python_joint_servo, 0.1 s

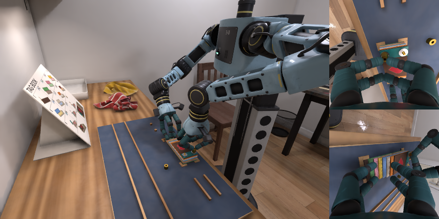R joints 45 -3 -71 69 -104 61 125, 364 217 44, -24 66 -71, -24 67 70, 29, tips 18 -23 131, 19 22 131, -19 22 131, -19 -22 131. L joints 15 92 -48 132 -107 59 52, 304 307 50, 2 -12 -99, 99 15 0, 4, tips 19 11 109, 19 -9 109, -19 -6 107, -19 6 108. Torso joints 723. Base. Camera 454 801 440, -8 -90 -43, -100 8 2
right.servo_j([0.780, -0.060, -1.236, 1.201, -1.820, 1.059, 2.175])
right.gripper.move(0.029)
right.move_thumb(0.018, -0.023, 0.131)
right.move_index(0.019, 0.022, 0.131)
right.move_middle(-0.019, 0.022, 0.131)
right.move_ring(-0.019, -0.022, 0.131)
left.servo_j([0.269, 1.608, -0.834, 2.308, -1.861, 1.037, 0.913])
left.gripper.move(0.004)
left.move_thumb(0.019, 0.011, 0.109)
left.move_index(0.019, -0.009, 0.109)
left.move_middle(-0.019, -0.006, 0.107)
left.move_ring(-0.019, 0.006, 0.108)
torso.move(0.723)
base.move(0.000, 0.000, 0.000)

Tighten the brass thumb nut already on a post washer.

right.servo_j([0.772, -0.070, -1.236, 1.182, -1.813, 1.050, 2.156])
right.gripper.move(0.033)
right.move_thumb(0.018, -0.027, 0.132)
right.move_ring(-0.019, -0.021, 0.131)
left.servo_j([0.269, 1.577, -0.817, 2.288, -1.813, 1.131, 0.243])
left.gripper.move(0.000)
left.move_thumb(0.019, 0.005, 0.105)
left.move_index(0.019, 0.001, 0.102)
left.move_middle(-0.019, 0.000, 0.103)
left.move_ring(-0.019, -0.001, 0.103)
